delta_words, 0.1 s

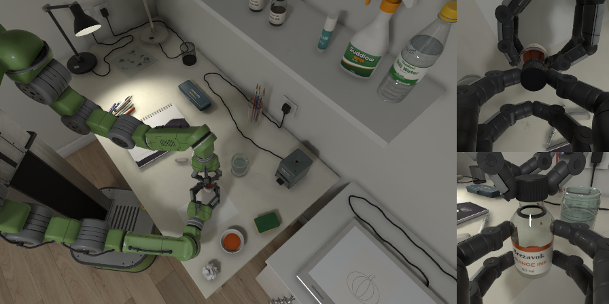R -86 999 412, 25 15 96, 97 1 -25, 34, tips 18 -25 145, 18 25 146, -18 25 146, -18 -25 146. L -86 935 433, 0 100 -1, -100 0 -8, 19, tips 18 18 145, 18 -17 145, -18 -5 141, -18 5 141. Camera 1081, -1 87 50, 100 1 0

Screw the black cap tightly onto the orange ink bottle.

R right 0 close 14t500534484i500453473m500453473r500547473 L down 4 tipaway 0 close 15t500468483i500545470m500531478r500469478
